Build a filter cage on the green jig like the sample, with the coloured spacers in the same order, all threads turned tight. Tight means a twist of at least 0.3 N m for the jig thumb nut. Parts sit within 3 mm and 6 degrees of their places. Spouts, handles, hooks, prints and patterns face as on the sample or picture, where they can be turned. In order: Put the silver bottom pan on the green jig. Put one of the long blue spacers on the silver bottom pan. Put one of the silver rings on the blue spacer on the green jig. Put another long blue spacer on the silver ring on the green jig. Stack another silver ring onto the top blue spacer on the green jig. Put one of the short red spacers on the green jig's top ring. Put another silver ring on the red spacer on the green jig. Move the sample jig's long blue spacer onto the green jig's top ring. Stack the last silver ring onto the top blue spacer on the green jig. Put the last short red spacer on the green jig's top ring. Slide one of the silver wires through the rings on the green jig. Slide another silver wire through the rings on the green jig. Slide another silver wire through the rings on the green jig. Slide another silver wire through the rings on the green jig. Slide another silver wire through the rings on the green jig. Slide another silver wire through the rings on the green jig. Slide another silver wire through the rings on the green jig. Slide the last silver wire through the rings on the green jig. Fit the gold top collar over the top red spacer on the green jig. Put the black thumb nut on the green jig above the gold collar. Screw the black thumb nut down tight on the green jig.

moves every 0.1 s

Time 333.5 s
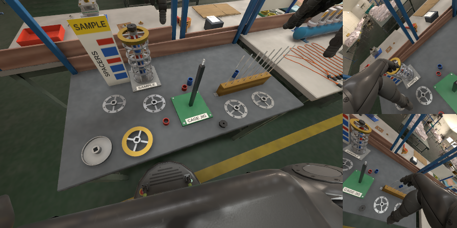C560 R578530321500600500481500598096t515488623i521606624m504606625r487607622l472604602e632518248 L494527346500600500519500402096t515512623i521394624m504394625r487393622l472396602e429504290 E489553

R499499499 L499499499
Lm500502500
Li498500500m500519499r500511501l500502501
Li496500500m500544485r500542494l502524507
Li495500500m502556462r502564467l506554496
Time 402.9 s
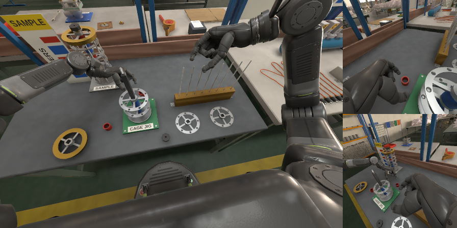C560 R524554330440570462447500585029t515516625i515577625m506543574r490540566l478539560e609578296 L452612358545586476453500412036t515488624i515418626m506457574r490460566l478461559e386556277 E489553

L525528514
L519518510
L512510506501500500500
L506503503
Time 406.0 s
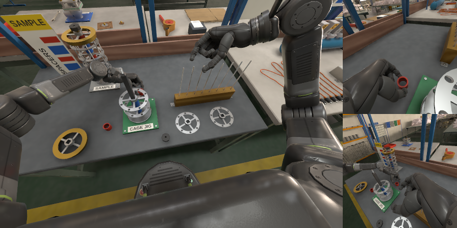C560 R524554330440570462447500585029t515516625i515577625m506543574r490540566l478539560e609578295 L459622362544587476453500412018t515478624i516434626m506456569r490460562l479460556e395563283 E489553

L499458495500506500500
L499450491500510500500
L499445487500515500500e497477501
L498442485500517500500e500475503
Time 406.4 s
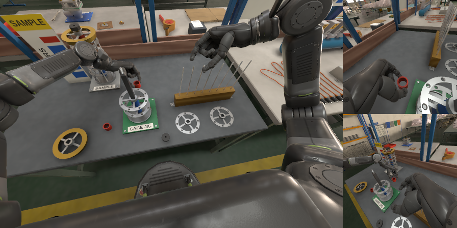C560 R524554330440570462447500585029t515516625i515577625m506543574r490540566l478539560e609578295 L459602358540587470440500420018t515478624i516434626m506456569r490460562l479460556e393554283 E489553

L498441485500517500500e502475504
L498439485500515500500e502475502
L498440485499511500500e501475501
L498439484499507499500e499473498
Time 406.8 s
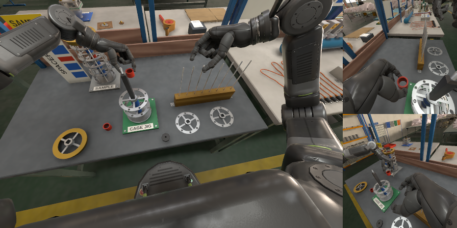C560 R524554330440570462447500585029t515516625i515577625m506543574r490540566l478539560e609578295 L458579352534587463427500432018t515478624i516434626m506456569r490460562l479460556e392544283 E489553

L499441482500505499500t502496500i500504499m500500499r500499499l500499499e497475496
L501442479500506500500e498473494
L503446474500509500500
L506451471500510500500
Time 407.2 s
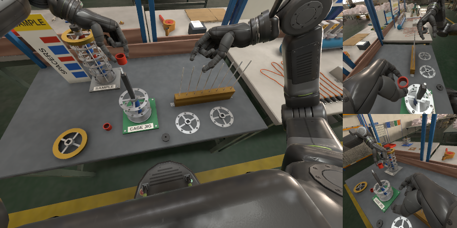C560 R524554330440570462447500585029t515516625i515577625m506543574r490540566l478539560e609578296 L458557344530587461421500439018t517478625i515434626m506456568r490459561l479459555e391534281 E489553

L507462468500510500500
L507477468499508500500
L506492471t499496499
L504502478e490500490
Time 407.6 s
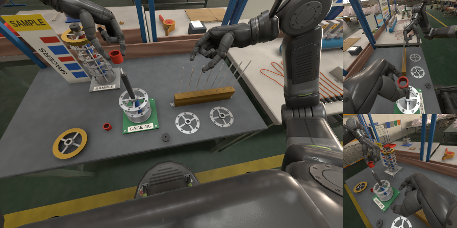C560 R524554330440570462447500585029t515516625i515577625m506543574r490540566l478539560e609578296 L461550332526587458416500446018t516478625i515434626m506456568r490459561l479459555e389530278 E489553

L502506486
L501505493
hold
hold
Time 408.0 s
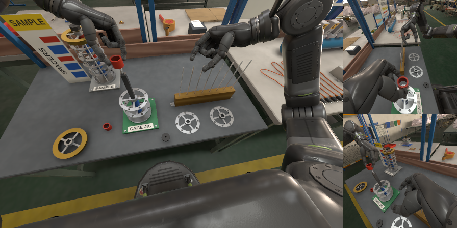C560 R524554330440570462447500585029t515516625i515577625m506543574r490540566l478539560e609578296 L461551330527587458416500446018t516478624i515434626m506456568r490459561l479459555e387531276 E489553

hold
L500503499t500494499i500505498
L501507499t501489498i501509497m500500499r499499499l500500499
L501512500t501487497i502512496m500499498r499499498l500500498
L500515500m500500497r500499497
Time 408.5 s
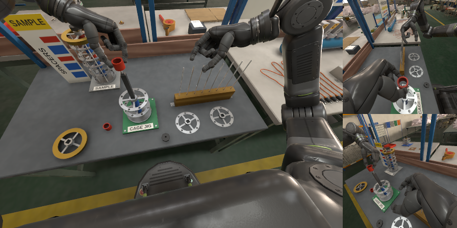C560 R524554330440570462447500585029t515516625i515577625m506543574r490540566l478539560e609578296 L462554330527586457416500446017t516478624i515435625m506456567r490458560l478459554e386532276 E489553

L500516500t501487497i502512497m500500497l500499498
L500515499m500500497r500499497l500499498
L500515499m500499498
L499519499e498507499
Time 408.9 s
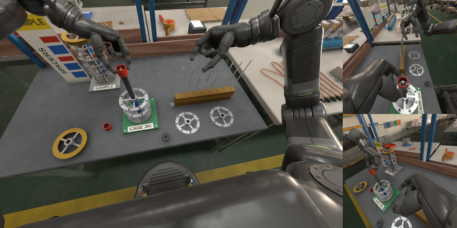C560 R524554330440570462447500585029t515516625i515577625m506543574r490540566l478539560e609578296 L462561330527586457416500446017t516477624i515435625m507456563r490457557l478458552e386535276 E489553

L499530499e498511500
L500541499e496518498
L500550499e496523498
L500550499e497523498
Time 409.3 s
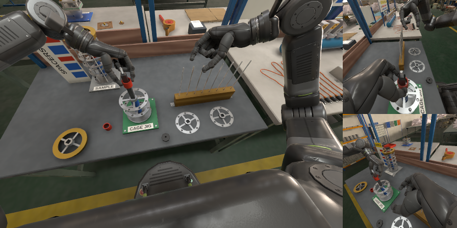C560 R524554330440570462447500585029t515516625i515577625m506543574r490540566l478539560e609578296 L462576330527586457416500446017t516477624i515435625m507455563r490457556l478458551e384542275 E489553

L499544499e499519500
L500534498
L500520499
L500510499
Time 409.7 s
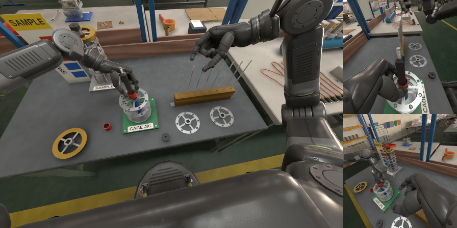C560 R524554330440570462447500585029t515516625i515577625m506543574r490540566l478539560e609578296 L462590330527586457416500446017t516477624i515435625m507455563r490457556l478458551e384548275 E489553

hold
hold
L500499499
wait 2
R502503496500498499500t500495500i500505500 Lt500494499i501506499
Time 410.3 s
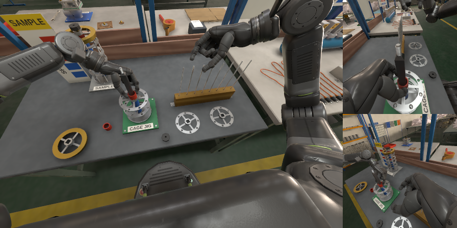C560 R524554330440570462447500584029t515516625i515577625m506543574r490540566l478539560e609578296 L462591330527586457416500446017t516477624i515435625m507455563r490457556l478458551e384548275 E489553

R506508492500496498500 L500498499t499500500i500501500
R512517486500492498500 Lt500501500i500499500
R518525482501490497500 L500497499t500502500i500499500
R524534480501489497500 Lt500502500i500498500
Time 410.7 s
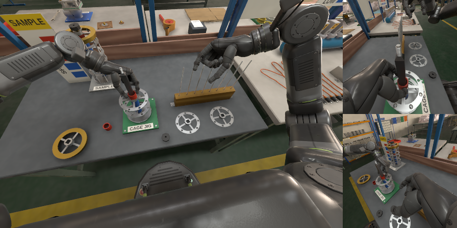C560 R529562325447572456438502578036t515512625i515582625m506543574r490540566l478539560e612580290 L462591330527586457416500446020t515479624i515433626m506455563r490457556l478458551e384548275 E489553

R528540480501490497500 L500497499t500503500i500497500
R531544482502492498500 L500497499t500506500i500491500m500501504r500501502l500501501
R532545485502494498500 L499495499t500504500m500502507r500502506l501503503
R532546487503495498500e511517456 L497490502t500502500m500502508r500501505l501502505
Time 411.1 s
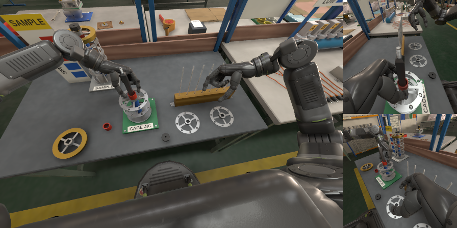C560 R542579318453575453430502572036t515512625i515582625m506543574r490540566l478539560e620585274 L461590330527587457416500446028t515484624i515424626m507457568r490459560l478460553e384548275 E489553

R532547489503495498500e504519460 L494484507m500500506r500501503l501501503
R529547495503494498500 L488480513m500499504r500500502l500500502
R527547503504492498500 L482477516m500499503r500500502l500500502
R523546511505490498500 L474474512r500500502
